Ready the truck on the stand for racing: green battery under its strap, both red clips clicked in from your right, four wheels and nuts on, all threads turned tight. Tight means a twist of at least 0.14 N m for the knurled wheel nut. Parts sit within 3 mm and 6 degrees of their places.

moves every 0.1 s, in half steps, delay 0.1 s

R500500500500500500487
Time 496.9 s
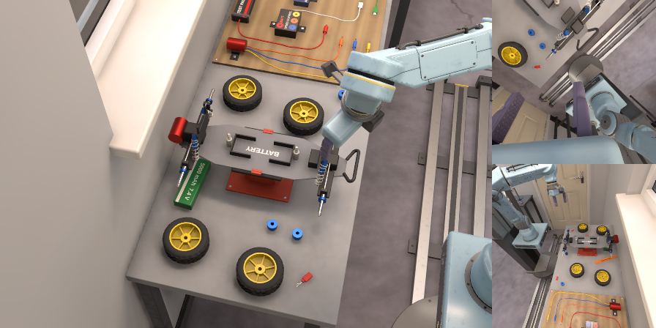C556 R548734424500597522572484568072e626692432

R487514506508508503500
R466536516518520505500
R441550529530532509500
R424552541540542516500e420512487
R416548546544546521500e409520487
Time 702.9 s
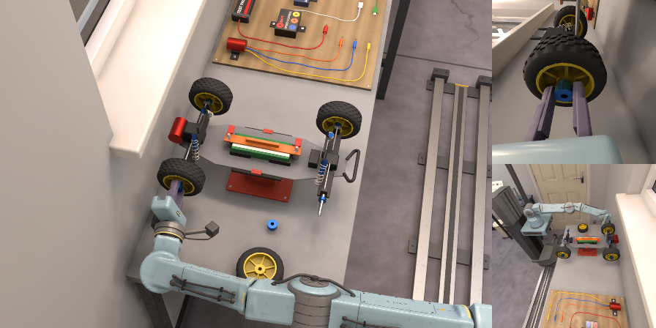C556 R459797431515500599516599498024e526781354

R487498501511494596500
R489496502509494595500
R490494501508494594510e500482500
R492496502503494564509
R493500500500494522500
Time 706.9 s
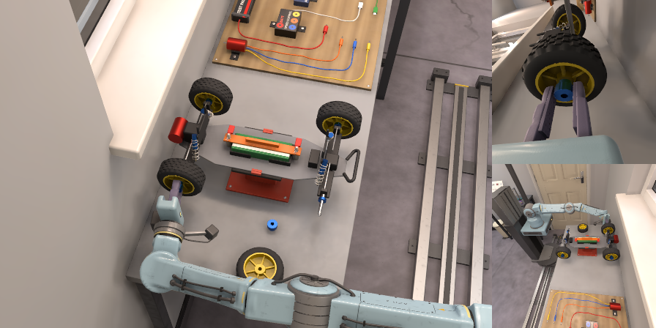C556 R458797432514499599495600502024e527781354

R490496501509494595500
R490496501508494594500
R491496499504494577510
R493500500500494536509
R496506499496498485500
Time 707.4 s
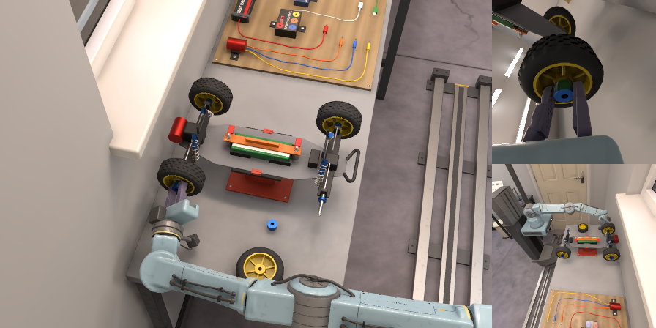C556 R456796432509498600427568508028e526781354

R503508499493502442500
R509510501490504414500
R511504498489506404500
R513504499489508404500
R512502501488508406500
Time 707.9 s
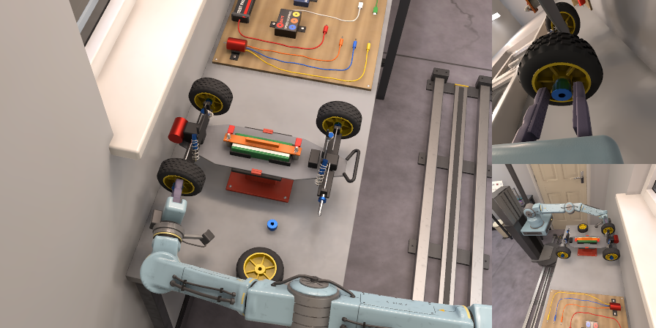C556 R457798432512500599483598502033e526781354

R511498498488506410500
R511498498486506409500
R512494496485506406500
R511492498484506405500
R508488498481506406500
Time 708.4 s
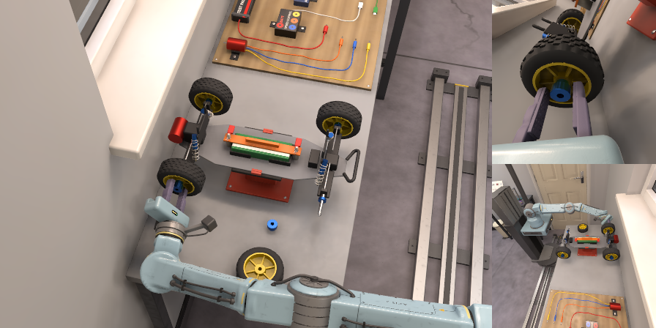C556 R461797431518499598563577489033e526781354

R507490500481506406500
R506490499481504409500
R501488498480502410500
R498488499483500421484
R496494502490498450500
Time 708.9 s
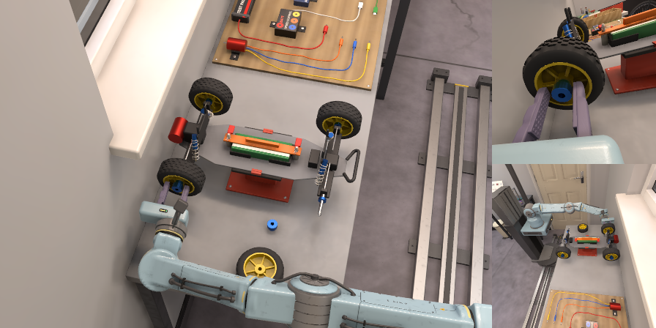C556 R462794431522499598598500478033e527780354

R494498501498496489482
R496506502508496542500
R497510501516498580500e502500504
R494510501517498593500
R494510501517496598500
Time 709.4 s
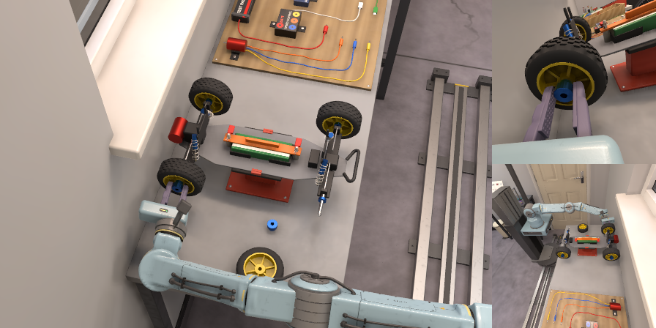C556 R461795431520499598595524480024e527780354

R492510502519494599500
R492508502519494599500
R489506502516494595500
R489504502515494594500
R489504502516494592500
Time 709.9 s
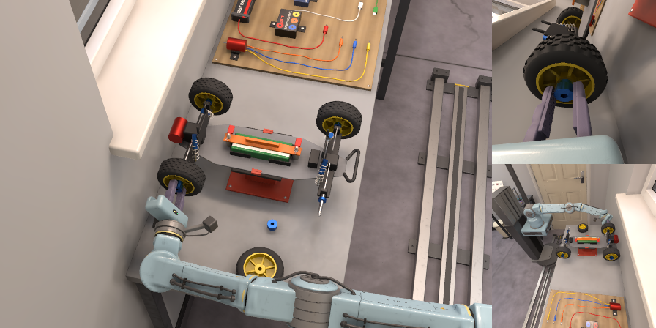C556 R460797432516500599540592494024e527780354

R489502502513494593500
R487500501511494596500
R490498501509496588500
R494498501506498557500
R500500500502498526500
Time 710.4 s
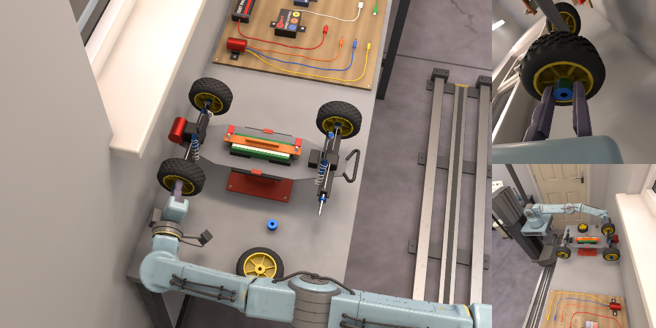C556 R457797432512499599462592505024e527782355

hold
hold
R500502500499500502510
R501502503500500500500
R498506503
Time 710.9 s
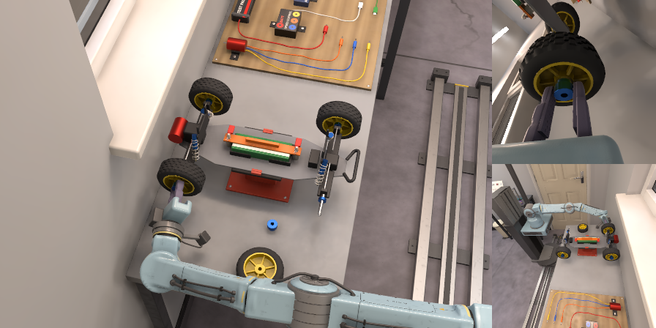C556 R457797432511498599456590506027e526781354

R496506499
R494506487
R492500473
R490500467
R494502470
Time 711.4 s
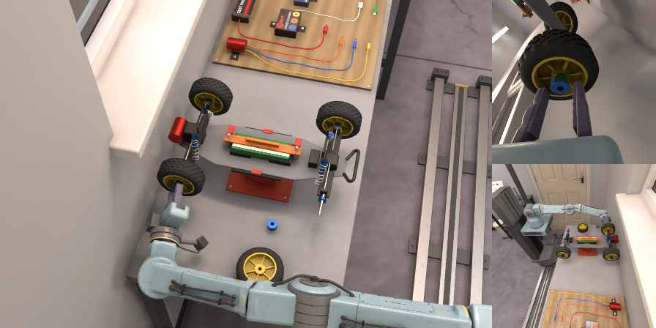C556 R455798429511498599456590506034e527785355

R494500479
hold
hold
hold
R499498494493498486494
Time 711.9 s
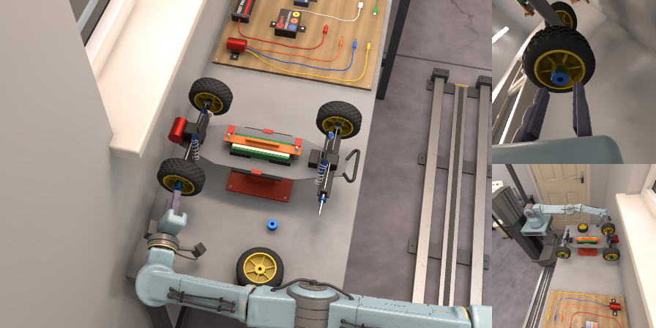C556 R454798425511498599456590506034e527786353

R501496488483496472500
R507494483475494465500
R511496483474492459500
R518498483472490455500
R526498479468486450500e514396476
